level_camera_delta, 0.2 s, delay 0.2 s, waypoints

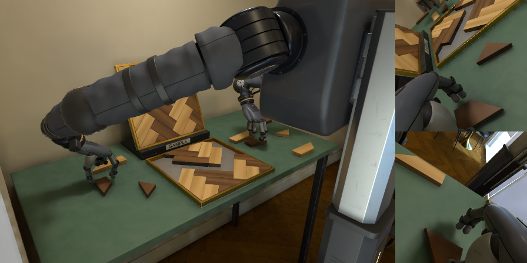R 247 491 1109, 0 100 -1, 45 0 -89, 51, tips 15 14 124, 24 79 125, 6 80 125, -10 40 66, -21 39 60. L -304 502 799, 0 100 0, -78 0 -62, 50, tips 15 -14 124, 24 -79 125, 7 -80 125, -10 -40 66, -21 -39 60. Base. Camera 1339, 0 39 92, 100 -1 0

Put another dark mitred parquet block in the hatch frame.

R498509514501494499501t500500500i500499500m500499500r500500500l500500499 L501499499500500500501t499500500i500500500m500500500r500500500l500500500 B499500500
